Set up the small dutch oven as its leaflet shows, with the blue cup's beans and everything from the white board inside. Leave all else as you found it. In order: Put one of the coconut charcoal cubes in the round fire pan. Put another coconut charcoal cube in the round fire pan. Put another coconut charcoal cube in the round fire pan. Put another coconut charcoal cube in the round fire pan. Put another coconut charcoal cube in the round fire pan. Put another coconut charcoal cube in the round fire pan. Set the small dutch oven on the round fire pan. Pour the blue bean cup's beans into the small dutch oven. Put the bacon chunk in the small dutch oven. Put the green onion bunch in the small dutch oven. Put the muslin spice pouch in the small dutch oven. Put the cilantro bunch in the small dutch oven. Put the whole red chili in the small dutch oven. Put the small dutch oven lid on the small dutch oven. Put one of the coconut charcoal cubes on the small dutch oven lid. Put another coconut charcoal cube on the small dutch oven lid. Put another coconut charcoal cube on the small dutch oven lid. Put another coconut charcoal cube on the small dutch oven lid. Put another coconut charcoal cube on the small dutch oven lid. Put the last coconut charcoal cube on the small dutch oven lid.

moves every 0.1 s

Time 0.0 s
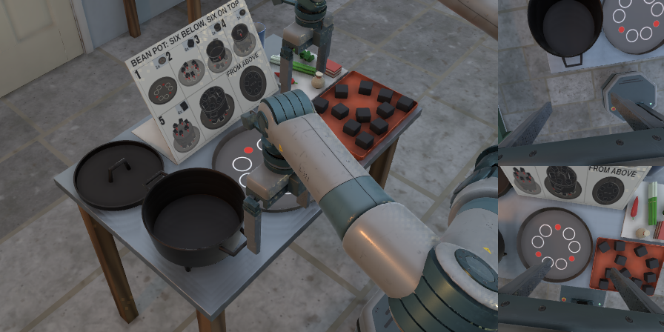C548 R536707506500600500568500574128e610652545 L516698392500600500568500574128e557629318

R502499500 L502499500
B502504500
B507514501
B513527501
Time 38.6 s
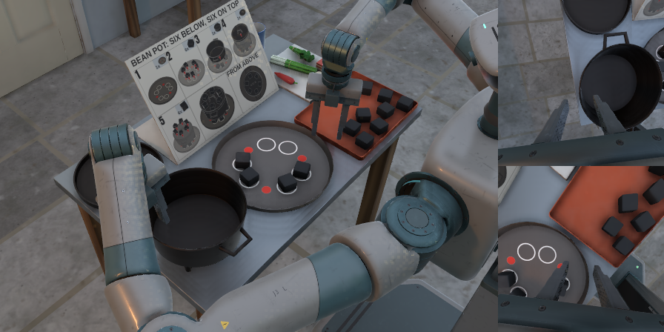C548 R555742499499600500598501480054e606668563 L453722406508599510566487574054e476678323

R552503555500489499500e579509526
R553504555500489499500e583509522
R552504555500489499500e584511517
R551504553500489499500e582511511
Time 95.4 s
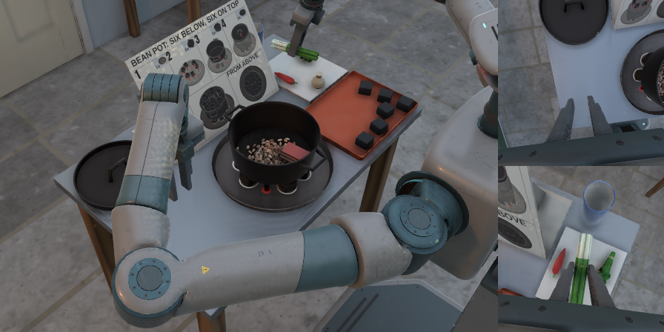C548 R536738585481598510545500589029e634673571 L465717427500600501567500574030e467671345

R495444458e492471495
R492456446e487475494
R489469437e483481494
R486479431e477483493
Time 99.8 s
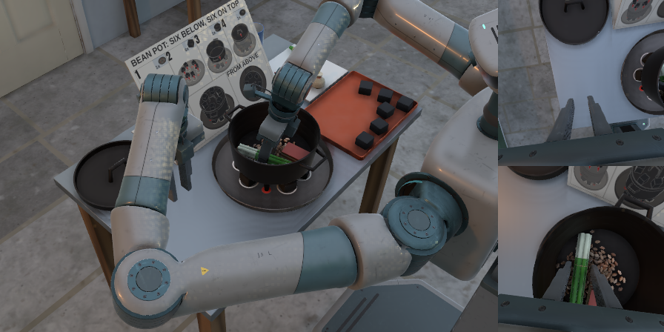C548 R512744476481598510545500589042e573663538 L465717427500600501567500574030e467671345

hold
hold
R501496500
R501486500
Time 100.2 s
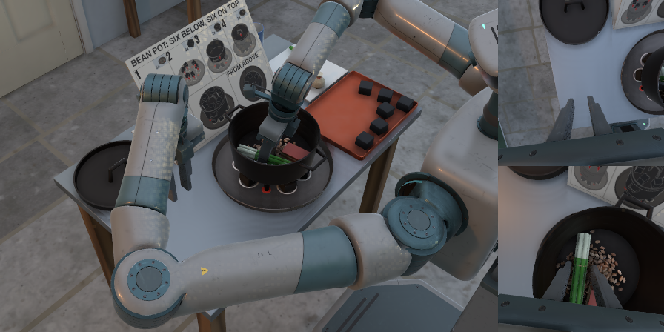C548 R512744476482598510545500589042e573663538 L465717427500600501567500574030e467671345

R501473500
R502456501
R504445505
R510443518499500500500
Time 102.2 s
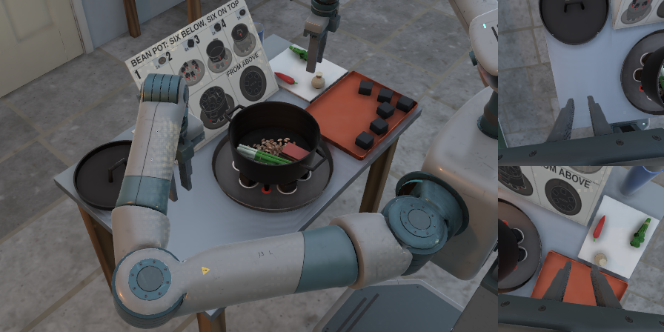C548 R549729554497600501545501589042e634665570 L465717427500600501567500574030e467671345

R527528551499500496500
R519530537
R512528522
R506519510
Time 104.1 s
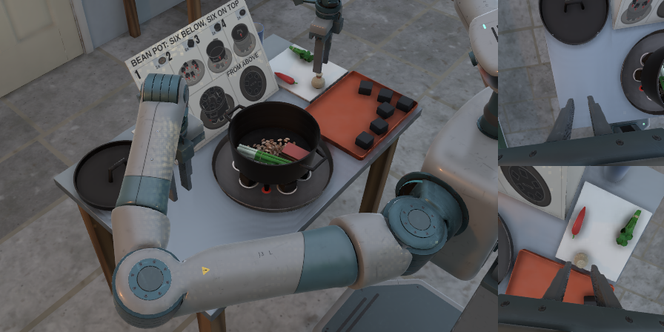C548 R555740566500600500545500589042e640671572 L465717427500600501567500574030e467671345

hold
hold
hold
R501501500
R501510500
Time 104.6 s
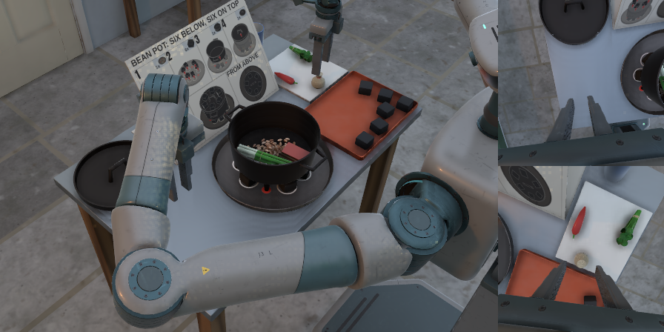C548 R555740566500600500545500589062e640671572 L465717427500600501567500574030e467671345

R501522500
R501535500
R501541500
R501538500
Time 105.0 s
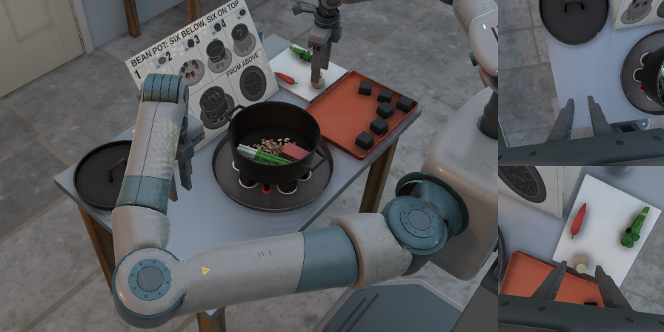C548 R555749566500600500545500589062e640676572 L465717427500600501567500574030e467671345

R501530500
R501518500
hold
hold
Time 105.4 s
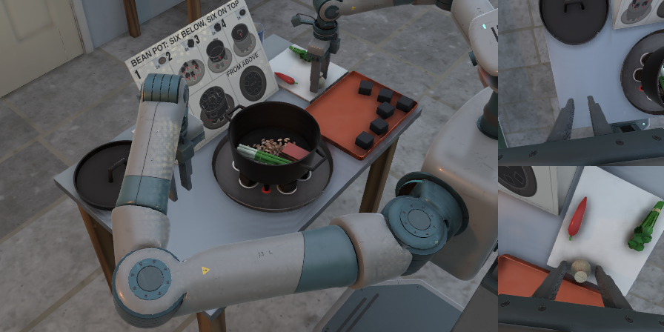C548 R555756566500600500545500589062e640679572 L465717427500600501567500574030e467671345

hold
R501500499
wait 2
R501499499500500500497
hold
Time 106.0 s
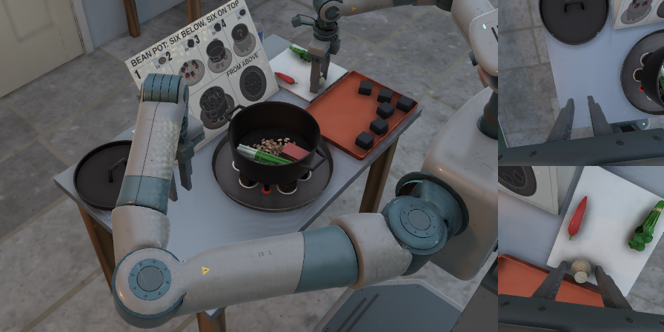C548 R555757566500600500545500589061e640680572 L465717427500600501567500574030e467671345

R500499500500500500497
R500499500500500500497
R500499500500500500497
R501499499500500500497
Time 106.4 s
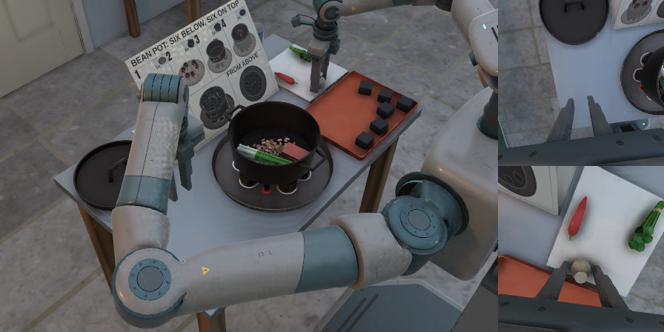C548 R555757566500600500545500589055e639680572 L465717427500600501567500574030e467671345

R501499499500500500497
R501499499500500500497
R501499500500500500497
R501499500500500500497
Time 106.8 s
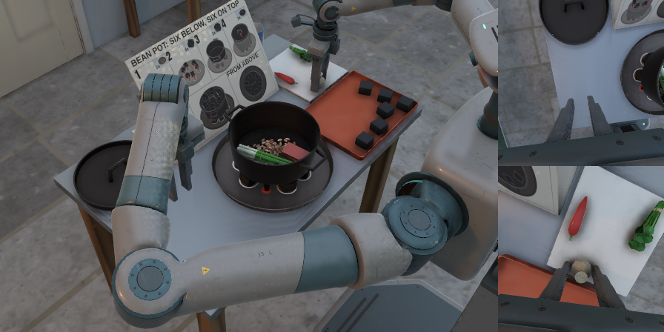C548 R555757566500600500545500589049e639680572 L465717427500600501567500574030e467671345

R501499500500500500497
R501499500500500500497
R501499499500500500497
R501499499501500500497
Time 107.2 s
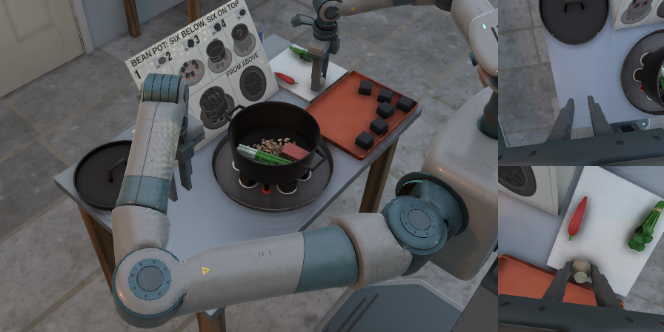C548 R555757566500600500545500589043e639680572 L465717427500600501567500574030e467671345

R501499499501500500497
R501499500500500500497
hold
hold
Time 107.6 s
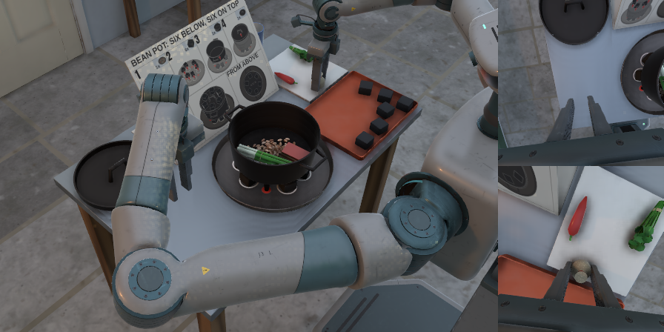C548 R555757566500600500545500589040e639680572 L465717427500600501567500574030e467671345

hold
R501492499e498494500
R501480499e497487499
R498464496500501500500
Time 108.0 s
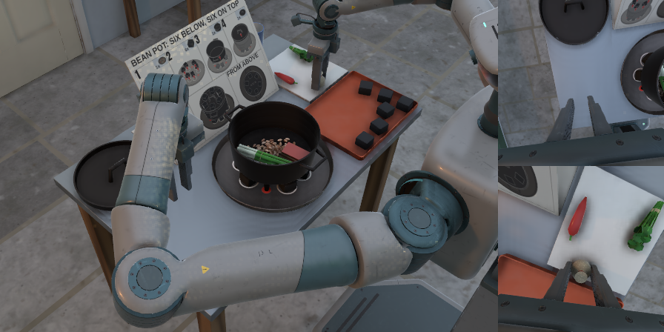C548 R555755566500600500545500589040e639678572 L465717428500600501567500574030e467670345

R494451491500503500500
R487443481500505500500
R479443470500508500500
R472449459500510500500
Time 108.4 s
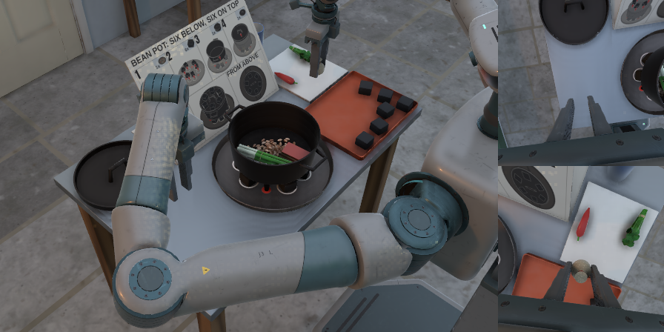C548 R552741563500600500548500588040e636670571 L465717427500600501567500574030e467671345

R467456452500512500500
R464463448500513500500e452474486
R462469445500513500500
R461474443500513500500
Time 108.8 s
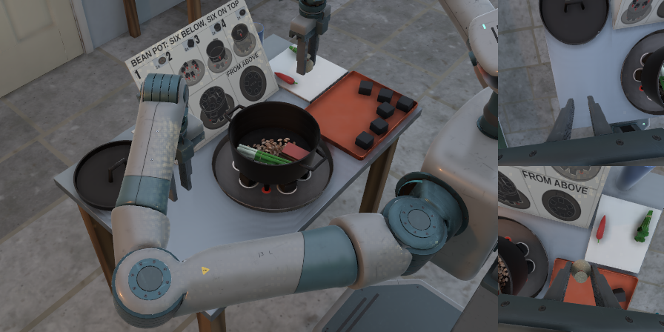C548 R540726546500600500561500580040e623662567 L465717427500600501567500574030e467671345

R459480441500513500500
R458484440500513500500
R458487439500513500500e444485472
R458491439500513500500e444487469
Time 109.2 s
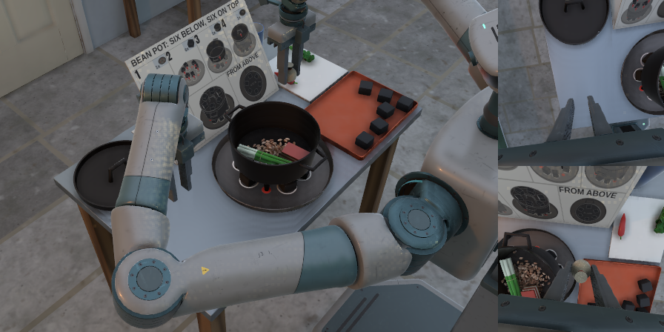C548 R527721528501600501571499570040e605657560 L465717427500600501567500574030e467671345

R458495439499513501500e444489466
R459504440499513501500
R461514443499512501500
R469531454500510501500
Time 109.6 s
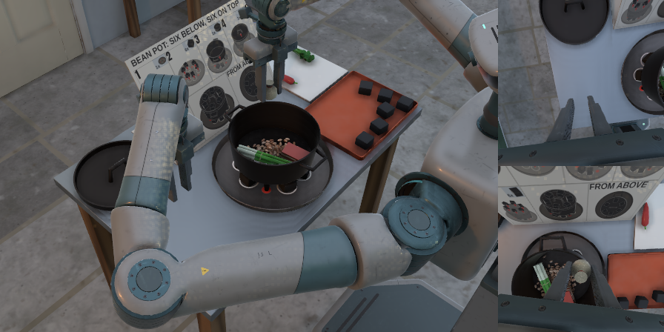C548 R514721509501600500581499559040e588654549 L465717427500600501567500574030e467671345

R479548469
R490556483
R497554493
R500544497
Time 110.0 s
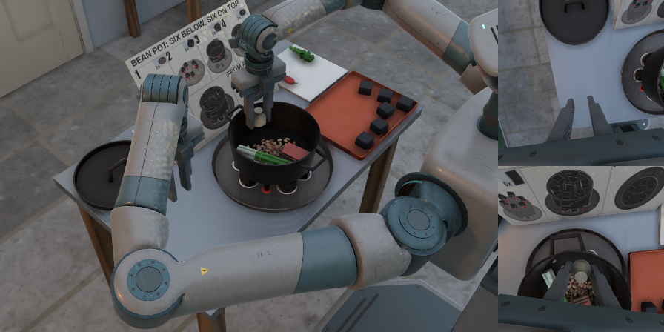C548 R508737501501600500584499555040e580662545 L465717427500600501567500574030e467671345

R501533499
R501522499
hold
hold
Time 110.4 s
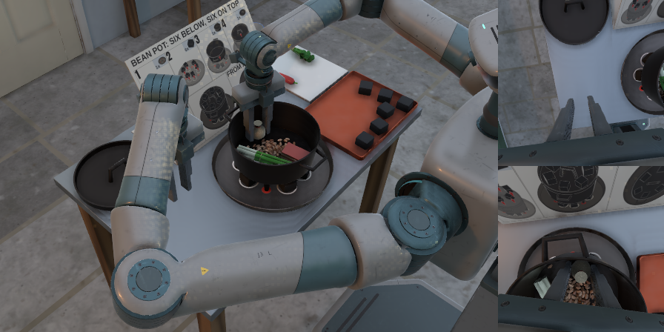C548 R508746500500600500584500555040e579668546 L465717427500600501567500574030e467671345

hold
hold
hold
hold
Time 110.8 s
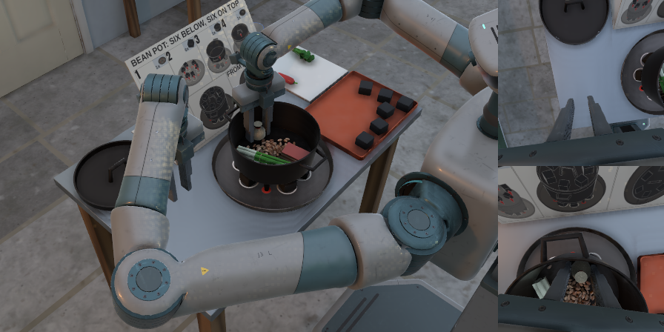C548 R508746500500600500584500555040e579668546 L465717427500600501567500574030e467671345

hold
R502499501500501500500
hold
hold
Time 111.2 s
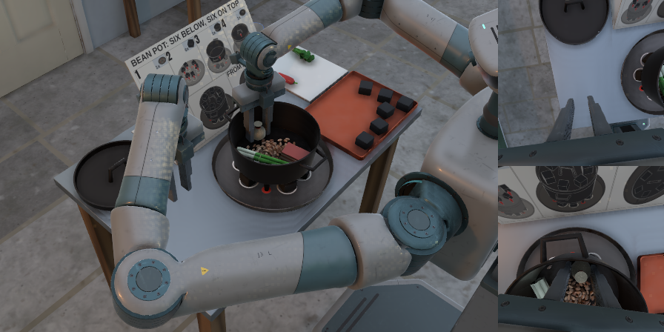C548 R508746501500600500584500554040e579668546 L465717427500600501567500574030e467671345

hold
hold
hold
hold
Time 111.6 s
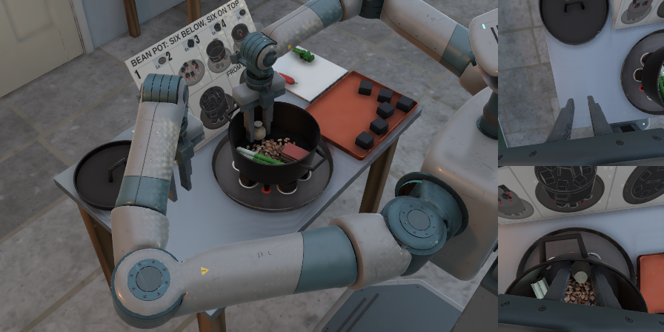C548 R508746501500600500584500554040e579668546 L465717427500600501567500574030e467671345

hold
hold
hold
hold
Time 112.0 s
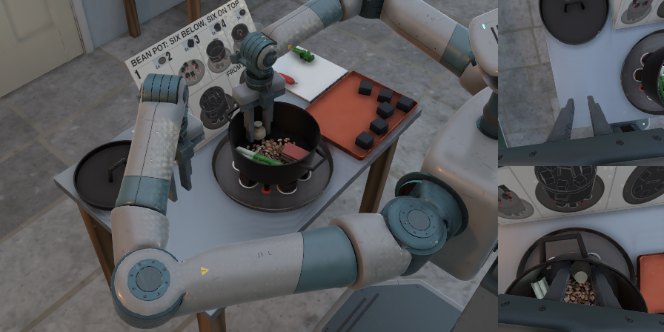C548 R508746501500600500584500554040e579668546 L465717427500600501567500574030e467671345

hold
hold
hold
hold
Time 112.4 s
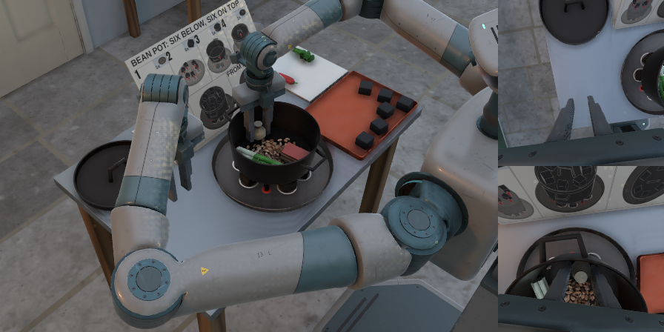C548 R508746501500600500584500554040e579668546 L465717427500600501567500574030e467671345

hold
R501499500500500500513
hold
hold
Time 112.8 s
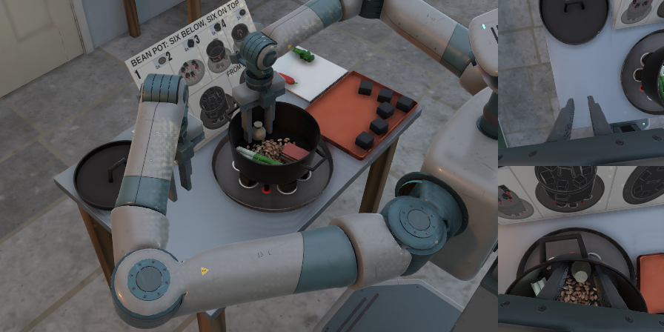C548 R508746501500600500584500554053e579668546 L465717427500600501567500574030e467671345

hold
R502495500
R502484500e500490498
R502469500e501482497
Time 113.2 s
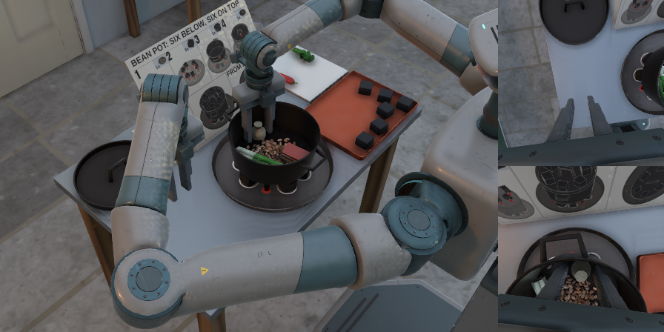C548 R508745501500600500584500554053e579667546 L465717427500600501567500574030e467671345

R501452500e504471496
R503441505
R507439516500499500500
R513446531500498500500
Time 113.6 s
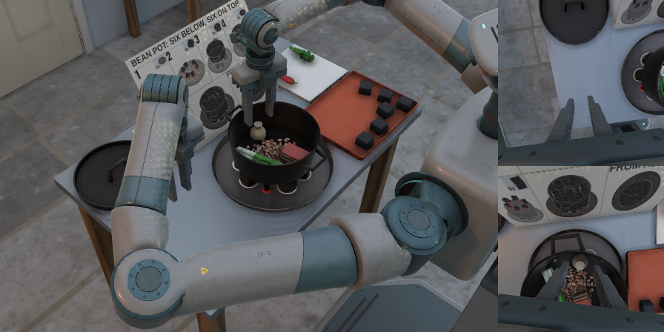C548 R509729502500600500584500554053e582657546 L465717427500600501567500574030e467671345

R518461547500497500500
R523476559499496500500
R525489566500496500500
R526497569500496500500
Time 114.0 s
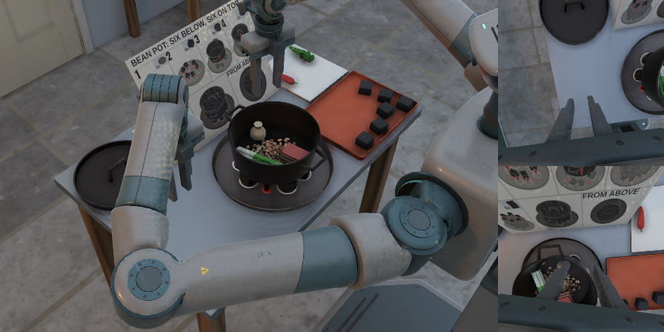C548 R513720516500600500582500557053e593655553 L465717427500600501567500574030e467671345

R527502569500496500500e539508524
R527504569500496500500
R527505569500496500500
R527506570501495500500
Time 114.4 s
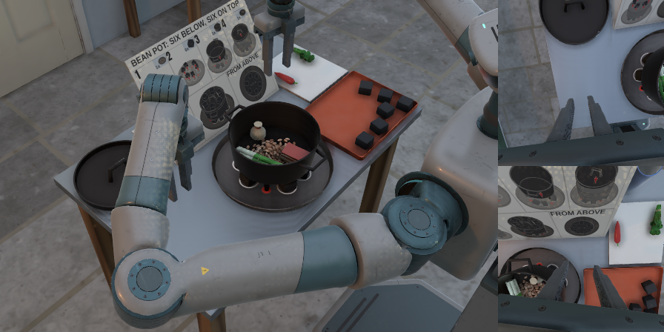C548 R521720538500600499580501561053e605657560 L465717427500600501567500574030e467671345

R527507570501495499500
R527508570501496500500
R527510569501496500500
R527512569500496500500
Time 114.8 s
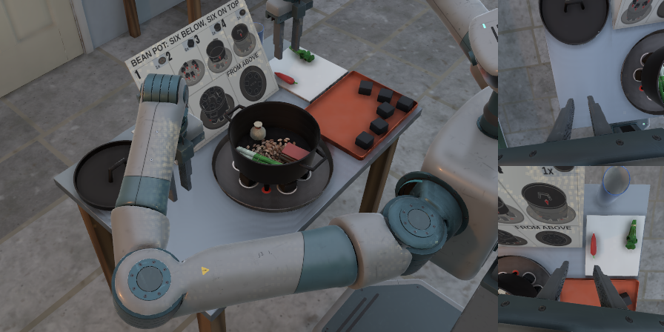C548 R530723562500600499576501565053e615662565 L465717427500600501567500574030e467671345

R527515568501495500500e518511508
R526517568501495500500
R526520567501495500500
R525524564501495500500
